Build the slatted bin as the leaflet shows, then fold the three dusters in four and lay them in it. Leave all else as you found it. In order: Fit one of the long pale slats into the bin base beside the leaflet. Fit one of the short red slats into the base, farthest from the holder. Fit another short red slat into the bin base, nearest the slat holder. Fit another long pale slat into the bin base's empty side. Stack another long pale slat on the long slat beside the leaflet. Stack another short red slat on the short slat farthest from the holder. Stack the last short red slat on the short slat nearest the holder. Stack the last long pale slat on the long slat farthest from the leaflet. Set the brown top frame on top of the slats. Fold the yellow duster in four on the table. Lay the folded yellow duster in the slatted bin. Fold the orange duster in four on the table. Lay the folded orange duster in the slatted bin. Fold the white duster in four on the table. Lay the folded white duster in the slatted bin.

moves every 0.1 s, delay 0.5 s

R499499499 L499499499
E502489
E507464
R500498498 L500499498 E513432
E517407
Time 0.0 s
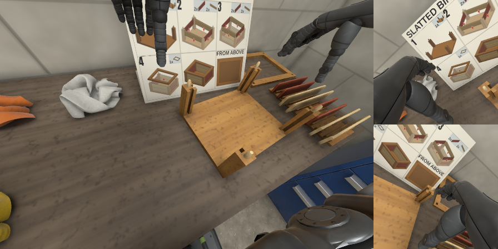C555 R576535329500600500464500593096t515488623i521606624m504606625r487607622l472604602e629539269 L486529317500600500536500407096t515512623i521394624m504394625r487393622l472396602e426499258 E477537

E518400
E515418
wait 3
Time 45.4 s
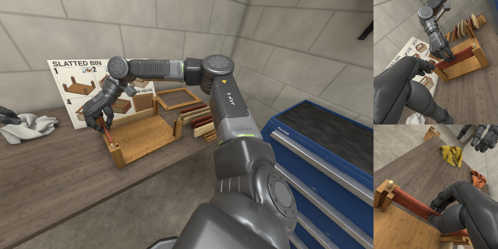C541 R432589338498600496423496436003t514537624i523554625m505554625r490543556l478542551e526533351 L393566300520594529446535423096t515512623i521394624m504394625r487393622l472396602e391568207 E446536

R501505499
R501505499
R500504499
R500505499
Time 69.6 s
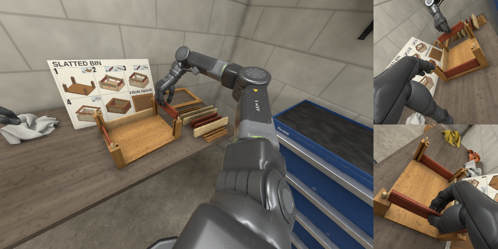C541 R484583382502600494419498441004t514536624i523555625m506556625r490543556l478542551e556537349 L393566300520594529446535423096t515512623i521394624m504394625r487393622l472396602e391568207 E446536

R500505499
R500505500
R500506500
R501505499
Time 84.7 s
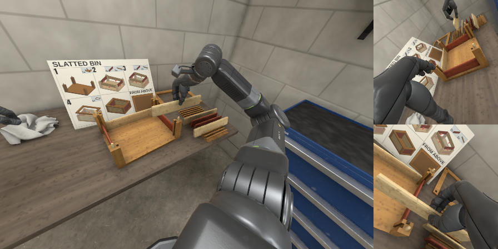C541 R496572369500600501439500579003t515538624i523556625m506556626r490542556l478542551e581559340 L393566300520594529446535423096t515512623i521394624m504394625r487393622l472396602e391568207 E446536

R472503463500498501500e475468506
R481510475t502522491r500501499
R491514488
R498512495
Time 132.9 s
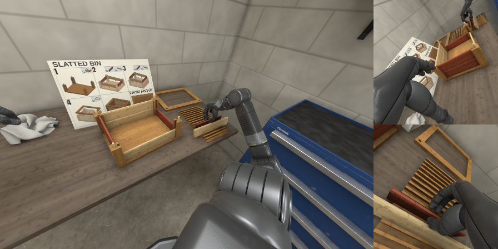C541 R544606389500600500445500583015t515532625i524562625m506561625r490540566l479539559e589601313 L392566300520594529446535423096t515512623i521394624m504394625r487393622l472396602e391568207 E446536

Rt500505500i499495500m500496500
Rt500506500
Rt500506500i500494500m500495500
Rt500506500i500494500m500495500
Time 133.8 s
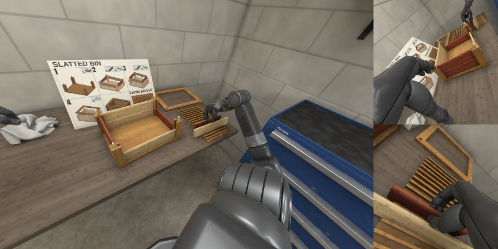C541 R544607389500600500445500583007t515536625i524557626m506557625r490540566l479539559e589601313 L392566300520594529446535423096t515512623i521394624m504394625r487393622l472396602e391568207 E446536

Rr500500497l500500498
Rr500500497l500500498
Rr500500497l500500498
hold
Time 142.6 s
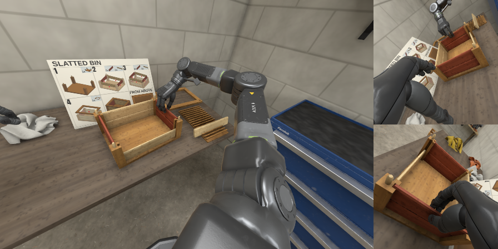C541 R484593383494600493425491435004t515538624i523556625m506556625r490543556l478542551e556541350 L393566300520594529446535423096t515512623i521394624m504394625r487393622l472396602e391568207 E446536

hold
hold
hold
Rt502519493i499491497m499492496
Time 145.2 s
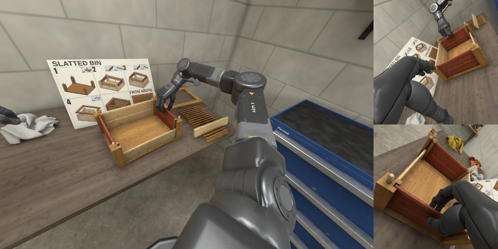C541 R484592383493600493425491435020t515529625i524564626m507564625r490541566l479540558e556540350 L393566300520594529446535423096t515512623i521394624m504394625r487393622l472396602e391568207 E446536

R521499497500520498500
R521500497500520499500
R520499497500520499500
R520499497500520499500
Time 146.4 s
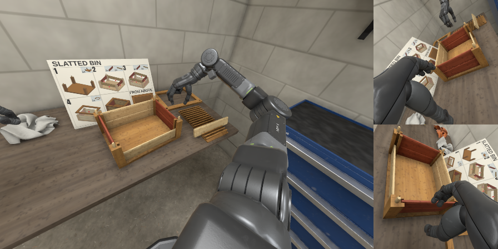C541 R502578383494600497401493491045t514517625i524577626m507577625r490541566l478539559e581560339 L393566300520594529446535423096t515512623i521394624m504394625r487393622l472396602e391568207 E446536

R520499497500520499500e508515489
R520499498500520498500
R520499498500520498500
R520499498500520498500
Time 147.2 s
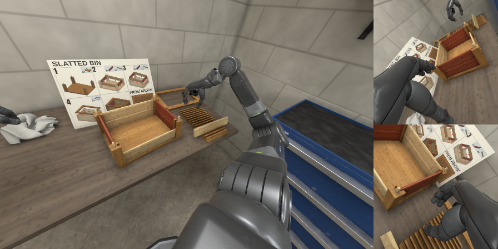C541 R518578382496600500411497545045t514517625i524577626m507577625r490541566l478539559e588577331 L393566300520594529446535423096t515512623i521394624m504394625r487393622l472396602e391568207 E446536

R530509498500518498500
R537519499500514499500
R541529499
R539534500
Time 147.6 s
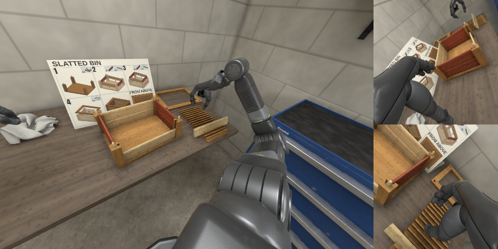C541 R526578381498600500427498568045t514517625i524577626m507577625r490541566l478539559e589582327 L393566300520594529446535423096t515512623i521394624m504394625r487393622l472396602e391568207 E446536

R531534500500500499500e507522471
R521530499
R510522499
R503515499500500500500
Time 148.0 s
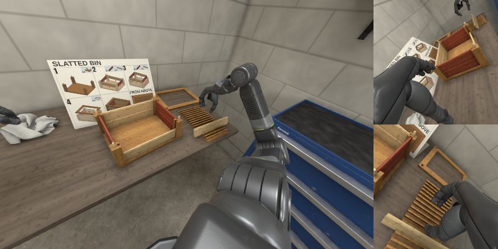C541 R538584381499600501444499583045t514517625i524577626m507577625r490541566l478539559e592591319 L393566300520594529446535423096t515512623i521394624m504394625r487393622l472396602e391568207 E446536

hold
hold
hold
R499499499
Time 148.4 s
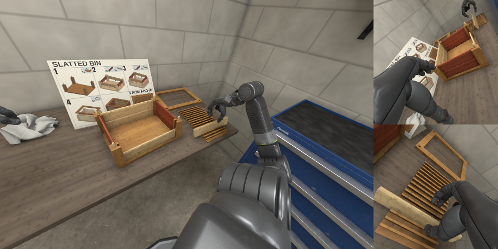C541 R549597381500600500444500583045t514517625i524577626m507577625r490541566l478539559e593598310 L392566300520594529446535423096t515512623i521394624m504394625r487393622l472396602e391568207 E446536

R499502499
R500504499
R500505498
R500505498
R500505499
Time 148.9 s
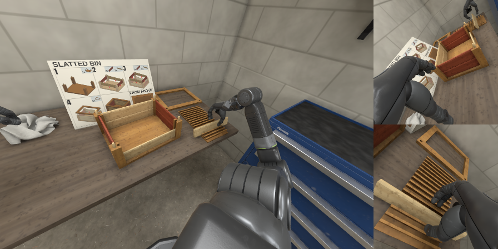C541 R549600381500600500444500583045t514517625i524577626m507577625r490541566l478539559e593599309 L392566300520594529446535423096t515512623i521394624m504394625r487393622l472396602e391568207 E446536

R500505499
R500505499
R500505499
R500504499
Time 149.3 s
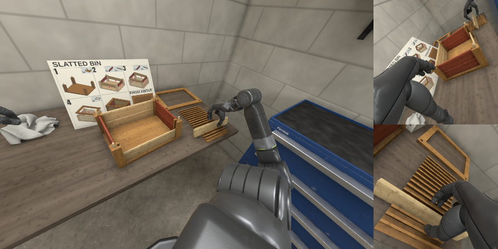C541 R549602381500600500444500583045t514517625i524577626m507577625r490541566l478539559e593600308 L392566301520594529446535423096t515512623i521394624m504394625r487393622l472396602e391568207 E446536

R500505499
R500504498
hold
hold
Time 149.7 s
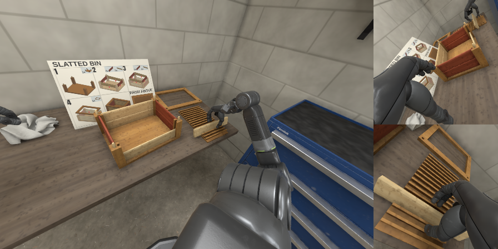C541 R549605381500600500445500583045t514517625i524577626m507577625r490541566l478539559e593601306 L392566301520594529446535423096t515512623i521394624m504394625r487393622l472396602e391568207 E446536

hold
Rt501507500i500495500m500496500
Rt501508500m500495500
Ri500494500m500495500
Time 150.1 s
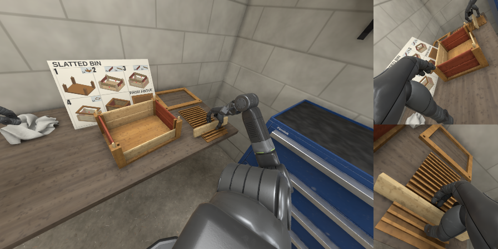C541 R549607381500600500444500583045t514517625i524577626m507577625r490541566l478539559e593602305 L392566301520594529446535423096t515512623i521394624m504394625r487393622l472396602e391568207 E446536

Rt500505500i500494500m500495500
Rt500505500i500494500m500495500
Rt500505500i500494500m500495500
Rt500505500i500494500m500495500
Rt500505500i500494500m500495500
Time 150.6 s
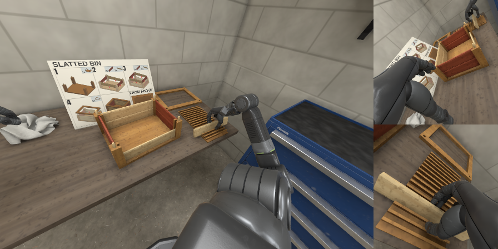C541 R549607381500600500444500583033t515524625i524572626m507572625r490541566l478539559e593602305 L392566301520594529446535423096t515512623i521394624m504394625r487393622l472396602e391568207 E446536

Rt499505500i500494500m500495500
Rt499505500i500494500m500495500
Rt500505500i500494500m500495500
Rt500506500i500494500m500495500
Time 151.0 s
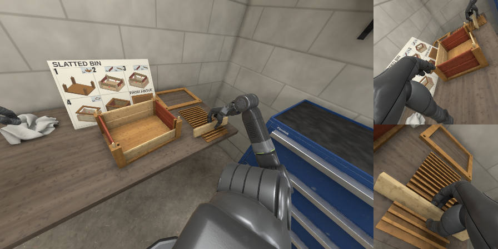C541 R549607381500600500444500583021t516529625i524564626m507566625r490541566l478539559e593602305 L392566301520594529446535423096t515512623i521394624m504394625r487393622l472396602e391568207 E446536

Rt500501499i500498499m500495500
Rm500495500
Rt500503499i499497499m500499500
Rt501512497i499493498m499498498r500500499
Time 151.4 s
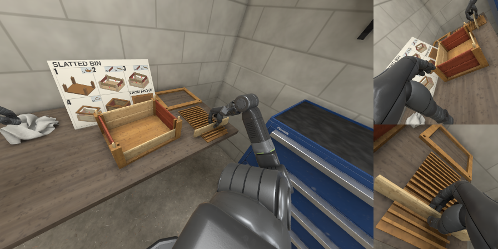C541 R549607381500600500444500583009t515535625i524557626m507560625r490541566l478539559e593602305 L392566301520594529446535423096t515512623i521394624m504394625r487393622l472396602e391568207 E446536

Rt502521493i498490497m499494496r500500497l501501498
Rt503527489i497487495m499490494
Rt503525490r500500497l501501497
Ri497486495r500500497
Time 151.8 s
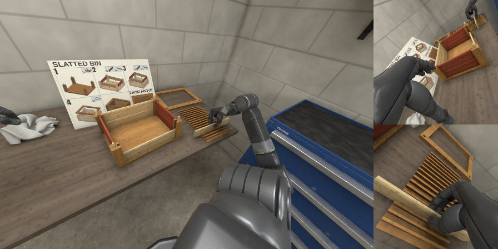C541 R549607381500600500444500583007t515534625i524556626m507556626r490541566l478539559e593602305 L392566301520594529446535423096t515512623i521394624m504394625r487393622l472396602e391568207 E446536

Rl500500498
Rr500500497l500500498
hold
Rr500501497l500501498
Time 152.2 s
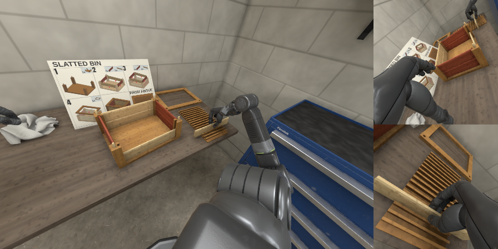C541 R549607381500600500445500583003t515537624i524556626m506556625r490541563l479540557e593602305 L392566301520594529446535423096t515512623i521394624m504394625r487393622l472396602e391568207 E446536

R500496499
R500492499i496486494r500501498l500501498
R500481499
R500471499r500501498l500501498
R499459498
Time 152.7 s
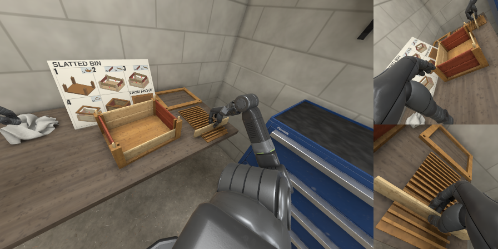C541 R549607381500600500445500583003t515537625i525555626m506556625r490541559l479540554e593602305 L392566300520594529446535423096t515512623i521394624m504394625r487393622l472396602e391568207 E446536

R498451498
R496446497
R494446496e504464524
R485453491e504465520
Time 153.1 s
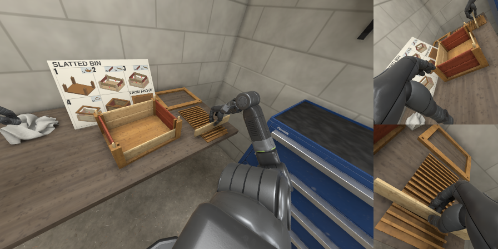C541 R549601381500600500444500583003t514537625i524555626m506556625r490542557l478541552e593600308 L392566300520594529446535423096t515512623i521394624m504394625r487393622l472396602e391568207 E446536

R475462485500499500500e499472519
R464476480e495482516
R458489477500498501500e495488512
R454497475500498501500e496488510
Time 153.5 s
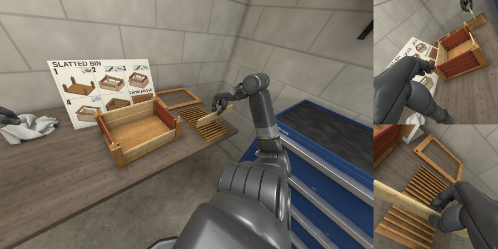C541 R548582381500600500445499583003t514537625i524555626m506556625r490542556l478542551e593589318 L392566300520594529446535423096t515512623i521394624m504394625r487393622l472396602e391568207 E446536

R453500473500498501500e495487511
R454499474500498501500e494483513
R453499474500497502500e493480514
R454499474
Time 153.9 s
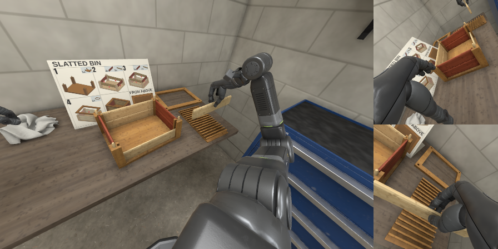C541 R535571374500600501443499582003t514537625i524555626m506556625r490542556l478542551e592580325 L392566300520594529446535423096t515512623i521394624m504394625r487393622l472396602e391568207 E446536

R453499473500498501500
R454498474500498501500
R454498474500497502500
R454499474500497502500
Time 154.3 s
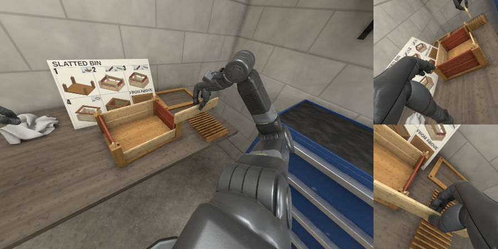C541 R517571365498600501441499581003t514537625i524555626m506556625r490542556l478542551e590573330 L393566300520594529446535423096t515512623i521394624m504394625r487393622l472396602e391568207 E446536

R454499474
R454499474500498501500
R455499475501498502500
R466505480500498502500
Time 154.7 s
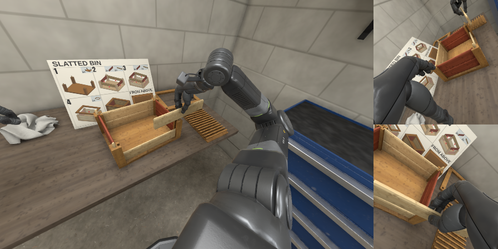C541 R498571355497600501439498579003t514537625i524555626m506556625r490542556l478542551e584561337 L393566300520594529446535423096t515512623i521394624m504394625r487393622l472396602e391568207 E446536

R482512489500499501500
R494514496
R499512498
R500506498
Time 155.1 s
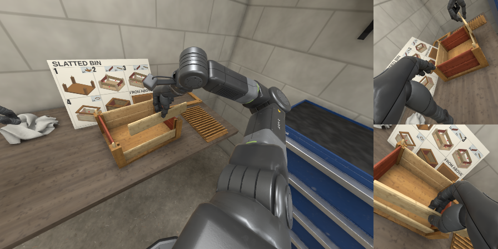C541 R480572345496600501436497577003t514537625i524555626m506556625r490542556l478542551e572544344 L393566300520594529446535423096t515512623i521394624m504394625r487393622l472396602e391568207 E446536

hold
hold
hold
hold
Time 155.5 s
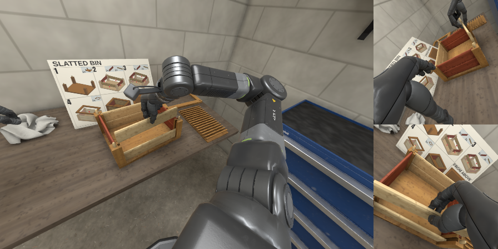C541 R475577342495600501436496576003t514537625i524555626m506556625r490542556l478542551e568541346 L393566300520594529446535423096t515512623i521394624m504394625r487393622l472396602e391568207 E446536

R501499499500502501500
R502499499499504502500
R502500498498505502500
R502500498498505502500
hold
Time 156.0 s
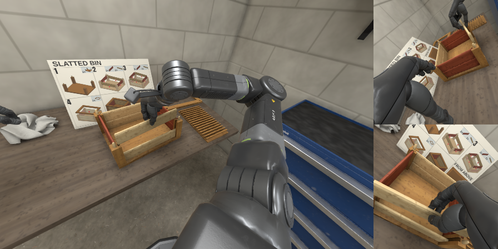C541 R475578342495600501436496576003t514537625i524555626m506556625r490542556l478542551e569542346 L393566300520594529446535423096t515512623i521394624m504394625r487393622l472396602e391568207 E446536

hold
hold
hold
hold
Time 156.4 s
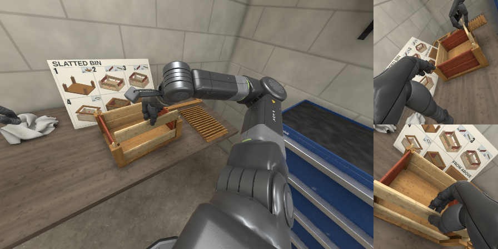C541 R475578342492600499440496580003t514537625i524555626m506556625r490542556l478542551e569542346 L393566300520594529446535423096t515512623i521394624m504394625r487393622l472396602e391568207 E446536

R500499498
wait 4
R501500498499500499500
R501501498
R500503498
R500503498
R500503498t505524490i496486494m500490496r499501500
R501502499
R501501500
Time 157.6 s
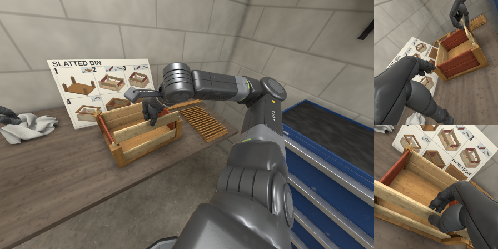C541 R475579342493600498441497581003t514537625i524555626m506556625r490542556l478542551e569542346 L393566300520594529446535423096t515512623i521394624m504394625r487393622l472396602e391568207 E446536

R501501500501500500500
R501502499501500499500
R500503498501500499500
R500503498501500498500
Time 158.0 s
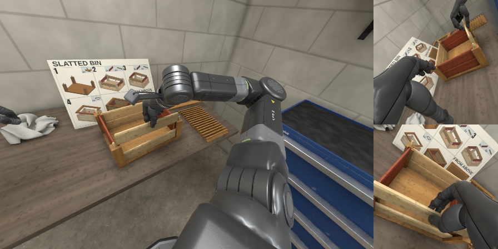C541 R475581342493600498441498581003t514537624i523555626m507556625r490543556l478542551e569543346 L393566300520594529446535423096t515512623i521394624m504394625r487393622l472396602e391568207 E446536

R499503498
R500504498501500499500
R500505498
R500505497501500499500
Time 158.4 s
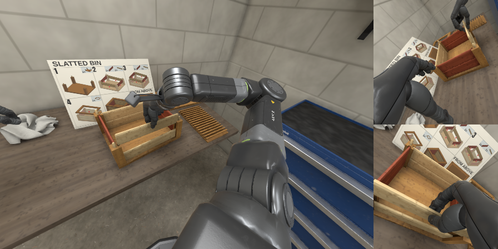C541 R476582342494600498441497581003t514537624i523555626m507556625r490543556l478542551e569543346 L393566300520594529446535423096t515512623i521394624m504394625r487393622l472396602e391568207 E446536

R500505497
R500505497
R500498498500500500500
hold
